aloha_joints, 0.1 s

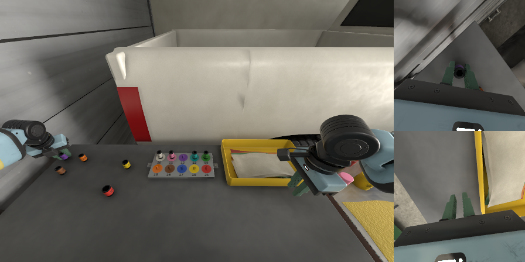R joints 96 66 -64 129 87 -100 -30, 393 -296 128, -1 0 -100, 100 0 -1, 15. L joints 100 59 -80 53 77 -65 31, 602 624 29, 25 17 -95, 57 -82 0, 22. Torso joints 400. Base. Head 0 40. Camera 202 0 514, 77 0 -64, 0 -100 0
[1.743, 1.038, -1.392, 0.932, 1.340, -1.142, 0.544, 0.20, 1.669, 1.151, -1.117, 2.244, 1.527, -1.747, -0.517, 0.14, 0.400, 0.000, 0.000, 0.000, -0.001, 0.697]

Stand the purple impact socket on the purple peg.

[1.815, 1.066, -1.432, 0.977, 1.353, -1.188, 0.560, 0.13, 1.669, 1.152, -1.117, 2.244, 1.527, -1.747, -0.517, 0.14, 0.399, 0.000, 0.000, 0.000, -0.003, 0.697]
